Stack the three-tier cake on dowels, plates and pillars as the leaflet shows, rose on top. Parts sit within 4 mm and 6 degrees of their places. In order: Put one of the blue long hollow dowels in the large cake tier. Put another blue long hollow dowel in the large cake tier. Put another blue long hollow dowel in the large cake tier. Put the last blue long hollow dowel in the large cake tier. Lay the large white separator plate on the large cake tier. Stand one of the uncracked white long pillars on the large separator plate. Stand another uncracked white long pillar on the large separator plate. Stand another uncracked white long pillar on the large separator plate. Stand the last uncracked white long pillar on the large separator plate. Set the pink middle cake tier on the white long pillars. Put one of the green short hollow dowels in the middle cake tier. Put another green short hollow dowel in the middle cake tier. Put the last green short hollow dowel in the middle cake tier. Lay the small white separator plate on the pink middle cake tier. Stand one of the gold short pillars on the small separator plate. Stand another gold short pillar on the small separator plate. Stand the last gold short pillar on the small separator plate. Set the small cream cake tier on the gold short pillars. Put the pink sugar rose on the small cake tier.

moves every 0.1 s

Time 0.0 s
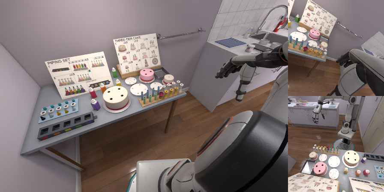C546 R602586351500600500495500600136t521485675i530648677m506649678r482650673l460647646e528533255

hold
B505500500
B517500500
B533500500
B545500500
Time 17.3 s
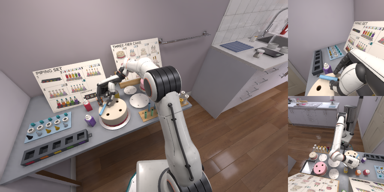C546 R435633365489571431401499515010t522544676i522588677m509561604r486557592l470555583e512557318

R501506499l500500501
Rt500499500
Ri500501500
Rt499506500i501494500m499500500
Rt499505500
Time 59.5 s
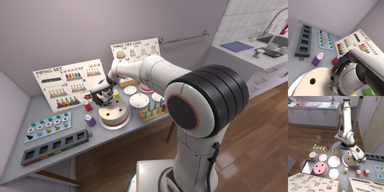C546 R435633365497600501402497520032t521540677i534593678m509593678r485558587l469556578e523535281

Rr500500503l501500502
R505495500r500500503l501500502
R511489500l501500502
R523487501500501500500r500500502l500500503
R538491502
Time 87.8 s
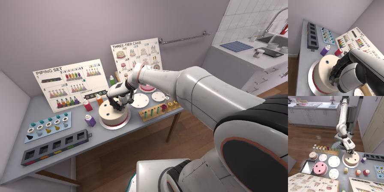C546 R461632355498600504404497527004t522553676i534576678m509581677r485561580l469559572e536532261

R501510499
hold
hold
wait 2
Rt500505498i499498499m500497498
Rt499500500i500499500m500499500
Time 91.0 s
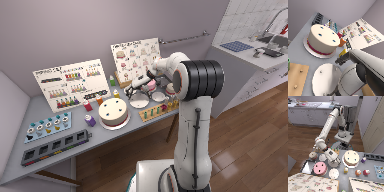C546 R490651395499600499400499502136t522485675i533644678m509649678r486557594l470556584e532544306

R501507499
hold
Ri500503499
hold
hold
hold
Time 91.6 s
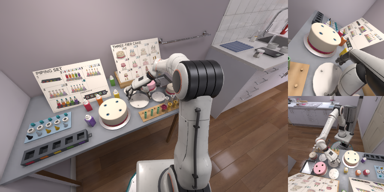C546 R490652395499600500400499502136t522484675i534648677m509649678r486557594l470556584e532544306

hold
Ri500502499
Rt500493498i500510496m499505498r500500503
Rt496481491i498521489m499514492r498507528l501497512
Rt501470481i497533476m498525482r495547560l497516549
Rt503471478i497529475m497527479r496605554l490571562
Rt500482483i498518480m498523479r499611524l485621521
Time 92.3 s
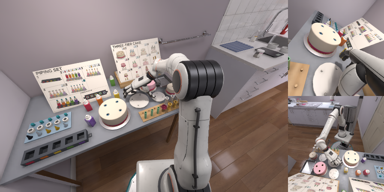C546 R490652395499600500400499502136t523452655i530679655m506676658r481627660l464594647e532544306

Rt498492491i500509488l488607483
Rt498497496m500506493r502527490
Rr500516491l500514485
R501500499t501504502i500494506m500495505r499504501l504494507
R501502499t500510507i500488512m500489511r499495508l505489512
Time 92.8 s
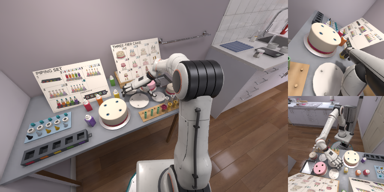C546 R490652395499600500400499502136t522449650i530682651m506683651r482682647l458674623e532544306

R501504499t500512511i500488512m500488512r500489512l503489513
R500505499501500499500t500512511i500488511m500488511r500488511l502489511
R500505499t500510508i500488510m500488510r500488510l501491508
R501504499t500510506i500488509m500488509r500493506l500494505
R501504499t500507504i500495504m500495504r500495504l500497502
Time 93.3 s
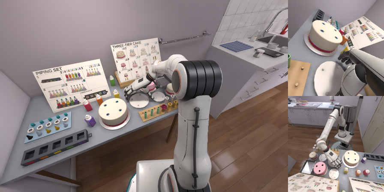C546 R490655395500600501400500502136t521467665i530662668m506663669r482665663l460659637e531545307

R500504499t500505503i500496503m500496503r500497502
R500505499t500503502r500497502
R501505499t500503502
R501505499t500497499i500498501m499498501
R501505499t500494496i499500500m499500500l500502499
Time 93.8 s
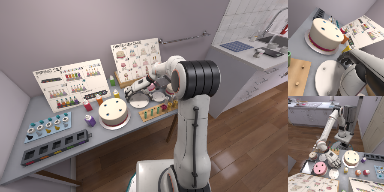C546 R490658395500600501400500502136t521471667i530660670m506660671r482662666l460658638e531546308

R500505499t500499500i500501500l500500501
R500504499t500504501i500499500m500499500
R501504499t500510504i500496501
R501502499t500500499i500500499m501500500
R501501499t500498499i500502499l500501500
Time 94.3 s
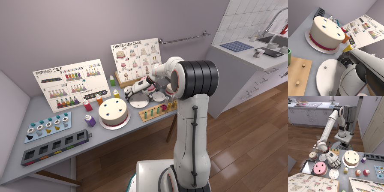C546 R490661395500600501400500502136t521475669i530657670m506660671r482662666l460658638e531546309

Rt500498499m500501500
R500501499t503500500i500501500
Rt500501500m500501500
R501499499
Rt498500500
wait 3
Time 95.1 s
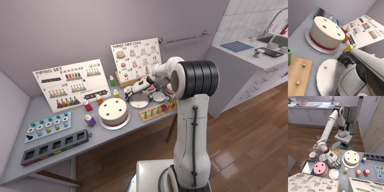C546 R490661395500600501400500502136t521473668i530660669m506661671r482662666l460658639e531546309

hold
R500498500
R500497500t500502502i500498502m500497502r500497502l500497502
R500497499t500501501i500499500m500499500r500496503
Rt500506502i500497501m500498500r500497502
Rt500503502i500497502m500498502
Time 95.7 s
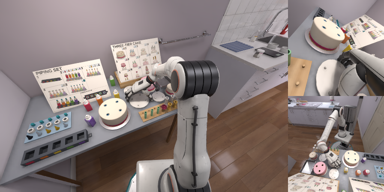C546 R490660395500600501400500502136t521476669i530658670m506659671r482658668l461651643e531546309

Rt500503501i500498501m500499501
Rt500506502i500496502m500498501
Rt500501502i500497502m500497502r500498501l499501499
Rt500499500i500500501m500499500
Rt500502501i500498501m500499501r500495503l499499500
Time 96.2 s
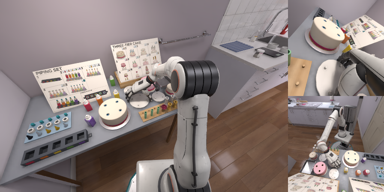C546 R490660395500600501400500502136t521478672i530656673m506657673r482656669l461648645e531546309

Rt501512503i500493502m500495501r500499501l499504498
Rt500509503i500494502m500496502r500495503l499500500
Rt500510503i500494502m500495502
hold
Ri500493502r500498501
Rt500509502i499492503m500496501l499502499
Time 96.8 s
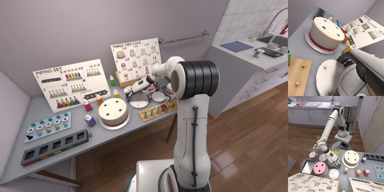C546 R490660395500600501400500502136t521483674i530655673m506655674r483650672l461644647e531546309

Rm500495501
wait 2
R501499499
R501498499
R500497499t499507501i500490503
R500494499
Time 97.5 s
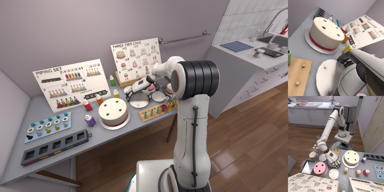C546 R490660395500600501400500502136t522484674i530655673m506655674r483650673l460646646e531546309

R500488499
R500481499
R499470497
R496460495
R491458491500501500500
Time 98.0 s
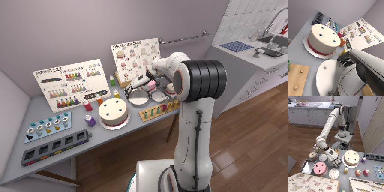C546 R489647394500600502400500502136t522484674i530655673m506655674r483650673l460646646e531542303

R486461487499503500500
R481466482499504500500
R476471479500505500500t498506501i499489503
R472479475500505500500
R469486473500505501500
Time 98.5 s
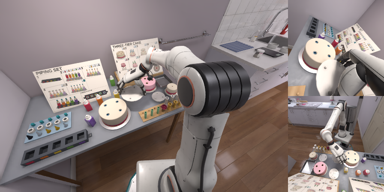C546 R477630384501600501401501510136t521484674i530654673m506655675r483650673l460646646e530536289

R468492472499505501500
R469495471499506501500
R469497471500506501500
R468498471501506501500
R468500471500505501500
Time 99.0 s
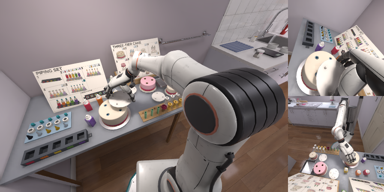C546 R459628369501600501402500521136t521483674i530654673m506655675r483650673l460646646e530533276

R470502472500505501500
R477508479500504501500
R484512485500503501500
R493509493
R499502497
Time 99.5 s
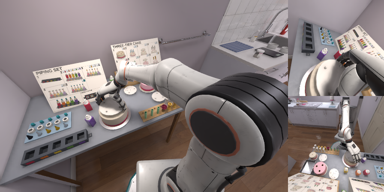C546 R448633359501600500404501528136t521483674i530654673m506655675r483650673l460646646e530533272

hold
hold
hold
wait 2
R502499500
Rt500506501i499489504
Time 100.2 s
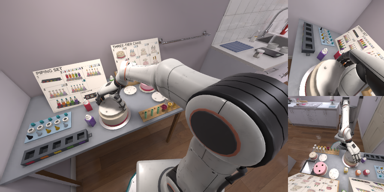C546 R448633359500600500404500528136t521483674i530654673m506655675r483650673l460646646e530533272

hold
R501499500
hold
R501500500501500500500
R501502499502499499500
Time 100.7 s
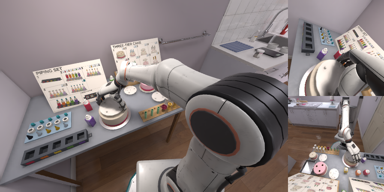C546 R448633360500600501404500528136t521483674i530654674m506655675r483650673l460646646e530533272

R501503499502499499500
R501504499
R501505499
R501505499
R501505499
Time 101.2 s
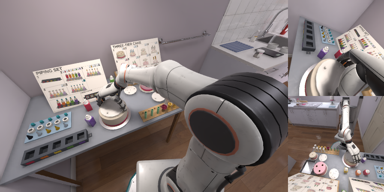C546 R448636360501600502404500527136t521483674i530654674m506655675r483650673l460646646e529533272

R501499499
hold
hold
hold
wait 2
Rt499505501i500491503m501497501
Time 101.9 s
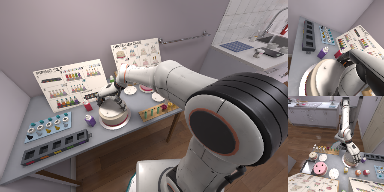C546 R448636360501600502404500527136t522483674i530654674m506655675r483650673l460646646e529533272

Rt500502500i500497501m500499500
Rt500499500i500501500m500501500r500501500
Rt500499499i500502499m500501499r500502499l500501499
Rt500498499i500502498m500502498r500503499l500502499
Rt500498499i500502498m500503498r500503498l500503498
Rt500492496i500506496m500506496r500509494l501505497
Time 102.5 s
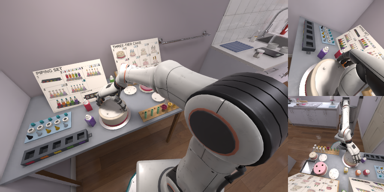C546 R448636360501600502404500527136t521480672i530656672m506657673r482653672l461646646e529533272

Rt499490494i500507495m500507495r500512492l500511492
Ri500505497m500505497
Rt500496497r500505497
hold
hold
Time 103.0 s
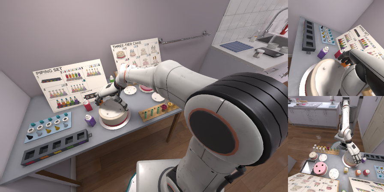C546 R448636360501600502404500527136t521470666i530663668m506664669r482665664l462653642e529533272

R501489500
R501479500
R501474500
R501477499
R501485499
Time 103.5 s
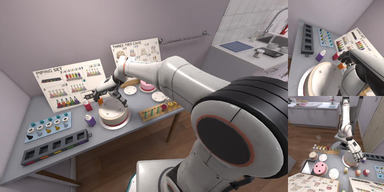C546 R448626360501600503404500527136t521470666i530663668m506664669r482665664l462653642e531532269

hold
hold
hold
Rl499505496
Rt500501501i500498501m500499500r500497501
Rt500505504i502494505m501496503r499473503l499496502
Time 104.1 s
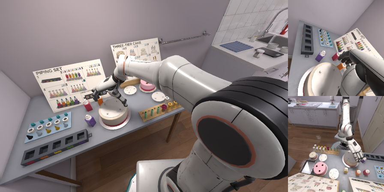C546 R448625360501600502404500527136t521471667i530662669m506663669r482663664l462653642e531532269

Rt500510507i503490507m502491506r500419488l502452510
Rt500513508i503487508m503488508r503400448l507410484
Rt500512506m502489506r504426430l508414447
Rt500506502r503472445l510455433
Rr501496477l504490461
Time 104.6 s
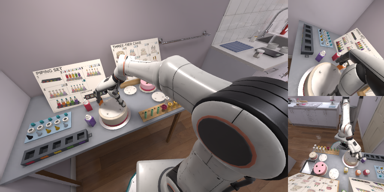C546 R448625360501600502404500527136t521486676i533647677m508650678r485557601l470556601e531532269

Rr500500493l500499489
Rt500499500l501500497
Rl500500497
Rr500500499
Rl500500498
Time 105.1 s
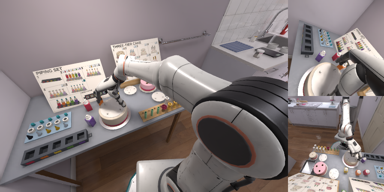C546 R448625360501600502404500527136t521484675i533647678m508649678r486557594l470555586e531532269

R506499501t500504501i500496500m501495500
R518500504500501500500t500509501i500490500m501490500
R531500508500502501500t500511501i500490500m500488500
R544500512500503501500t500513500m500488500
R552501514499503500500t500512500i501493499m500488500
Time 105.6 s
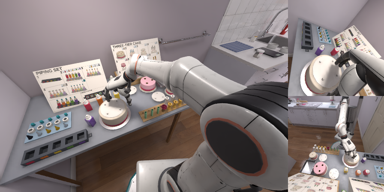C546 R463625364500600503405499530114t522499677i533635678m509635678r486557594l469555585e534532266

R555502515499503499500t500512500i501489500m500488500
R555502515499503499500t500513500i500489500m500488500
R555501515500503499500t500512500i500488500m500488500
R554502515500503499500t500511500i500489500m500488500
R554502514499503499500t500510500i500488500m500488500
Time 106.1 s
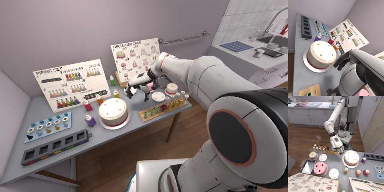C546 R492627372499600502407498535078t522517677i534617678m509615678r486557594l469555585e535532265

R555502515499503498500t500510500i500488500m500488500
R554502515499503498500t500509500i500488500m500488500
R554502515499503499500t500509500i500488500m500490500
R554502515499503499500t500509500i500494500m500495500
R555503515499503498500t500499500i500499500m500499500
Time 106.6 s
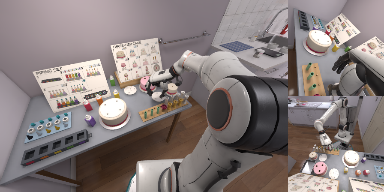C546 R521628380498600501409498541048t521531677i534601678m509601678r486557594l469555585e537532273

R555505515499503498500t500503499i500497499m500497499r500501498l501501498
R549508513t500502500i500498500m500499500r500501500l501500499
R536513510500502499500i500498500
R522514506t500507499i499497499m500497499r500500498l500500498
R510509502t500501500i500501500m500500501r500500501l500500501
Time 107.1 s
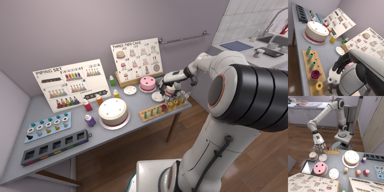C546 R540633385498600501410498544044t522533676i534599678m509599677r486557593l470555584e543535282

Ri500501500m500501500l500500501
Rm500502501r500500502
hold
hold
hold
R499499499
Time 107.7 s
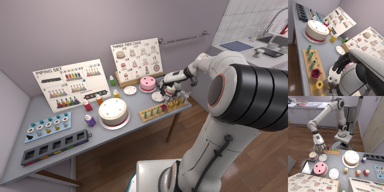C546 R541634385499600501410499544045t521533676i534599678m509600678r486557594l469555585e543535283

hold
hold
hold
R500506499t500504500i500496500m500496500
R500513499499500500500
R500517499t500502500i500500501m500499500
